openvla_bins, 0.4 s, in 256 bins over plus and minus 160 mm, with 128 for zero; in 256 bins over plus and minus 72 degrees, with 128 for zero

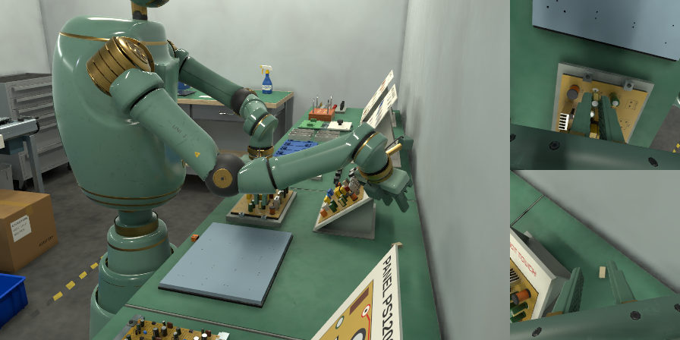R 327 77 962, 51 60 61, 59 27 -76, 34. L 16 82 1135, 0 95 32, -96 -9 28, 12. Base. Camera 1306, 0 -95 -32

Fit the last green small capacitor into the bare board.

131 180 146 128 128 128 79 128 131 129 128 128 128 19 128 128 128
